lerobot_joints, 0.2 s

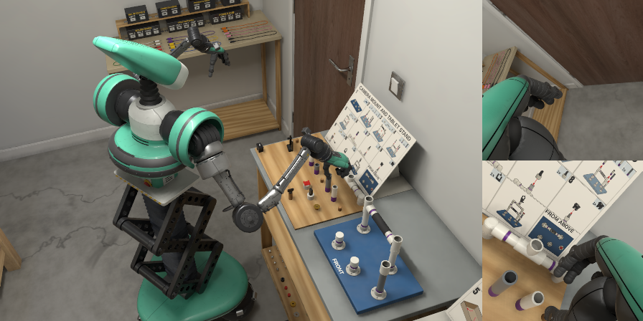R joints -11 40 38 118 32 -86 24, 384 -532 147, 0 -1 -100, 82 -58 1, 36, tips 15 21 124, 24 72 126, 6 72 125, -10 40 66, -22 39 60. L joints 65 35 -37 109 43 -104 42, 533 157 308, 0 0 -100, -100 0 0, 96, tips 15 12 123, 21 -106 124, 4 -106 125, -12 -107 122, -28 -104 102. Torso joints 285. Base. Camera -706 -1075 1298, 55 51 -66, 63 -77 -7
{"right_j1.pos": -11.1, "right_j2.pos": 40.5, "right_j3.pos": 37.7, "right_j4.pos": 118.0, "right_j5.pos": 32.3, "right_j6.pos": -85.7, "right_j7.pos": 24.3, "right_grip.pos": 38, "right_thumb_x.pos": 14.7, "right_thumb_y.pos": 21.2, "right_thumb_z.pos": 124.2, "right_index_x.pos": 23.6, "right_index_y.pos": 72.3, "right_index_z.pos": 125.6, "right_middle_x.pos": 5.9, "right_middle_y.pos": 72.4, "right_middle_z.pos": 125.4, "right_ring_x.pos": -10.1, "right_ring_y.pos": 40.2, "right_ring_z.pos": 66.2, "right_little_x.pos": -21.6, "right_little_y.pos": 39.1, "right_little_z.pos": 59.6, "left_j1.pos": 64.9, "left_j2.pos": 34.7, "left_j3.pos": -36.5, "left_j4.pos": 108.9, "left_j5.pos": 42.7, "left_j6.pos": -104.5, "left_j7.pos": 42.0, "left_grip.pos": 100, "left_thumb_x.pos": 15.1, "left_thumb_y.pos": 12.0, "left_thumb_z.pos": 123.1, "left_index_x.pos": 21.1, "left_index_y.pos": -105.7, "left_index_z.pos": 124.2, "left_middle_x.pos": 4.0, "left_middle_y.pos": -106.2, "left_middle_z.pos": 125.3, "left_ring_x.pos": -12.5, "left_ring_y.pos": -106.9, "left_ring_z.pos": 121.5, "left_little_x.pos": -28.1, "left_little_y.pos": -104.4, "left_little_z.pos": 102.2, "t1.pos": 285.3, "forward.pos": 0.0, "left.pos": 0.0, "turn_left.pos": 0.0}

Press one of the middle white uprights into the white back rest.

{"right_j1.pos": -12.9, "right_j2.pos": 38.1, "right_j3.pos": 36.3, "right_j4.pos": 116.9, "right_j5.pos": 30.2, "right_j6.pos": -81.4, "right_j7.pos": 24.0, "right_grip.pos": 38, "right_thumb_x.pos": 14.8, "right_thumb_y.pos": 21.1, "right_thumb_z.pos": 124.3, "right_index_x.pos": 24.0, "right_index_y.pos": 72.4, "right_index_z.pos": 125.0, "right_middle_x.pos": 5.9, "right_middle_y.pos": 72.6, "right_middle_z.pos": 125.5, "right_ring_x.pos": -10.2, "right_ring_y.pos": 40.3, "right_ring_z.pos": 65.8, "right_little_x.pos": -21.1, "right_little_y.pos": 39.3, "right_little_z.pos": 59.3, "left_j1.pos": 65.0, "left_j2.pos": 34.7, "left_j3.pos": -36.5, "left_j4.pos": 108.9, "left_j5.pos": 42.7, "left_j6.pos": -104.5, "left_j7.pos": 42.0, "left_grip.pos": 100, "left_thumb_x.pos": 15.1, "left_thumb_y.pos": 12.0, "left_thumb_z.pos": 123.1, "left_index_x.pos": 21.1, "left_index_y.pos": -105.7, "left_index_z.pos": 124.2, "left_middle_x.pos": 4.0, "left_middle_y.pos": -106.2, "left_middle_z.pos": 125.3, "left_ring_x.pos": -12.5, "left_ring_y.pos": -106.9, "left_ring_z.pos": 121.5, "left_little_x.pos": -28.1, "left_little_y.pos": -104.4, "left_little_z.pos": 102.2, "t1.pos": 284.5, "forward.pos": 0.0, "left.pos": 0.1, "turn_left.pos": 0.0}
